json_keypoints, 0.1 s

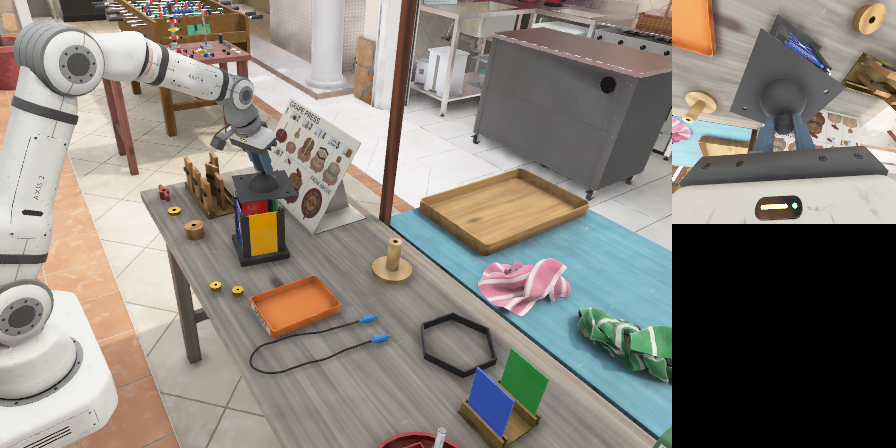R 650 188 259, 34 10 -94, -31 95 -1, 25. Camera 122 -787 810, 52 66 -55, 80 -60 4
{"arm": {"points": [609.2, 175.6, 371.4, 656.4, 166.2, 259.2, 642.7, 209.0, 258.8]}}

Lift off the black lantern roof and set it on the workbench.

{"arm": {"points": [644.0, 143.3, 392.2, 687.7, 143.1, 279.9, 682.6, 162.6, 279.8]}}
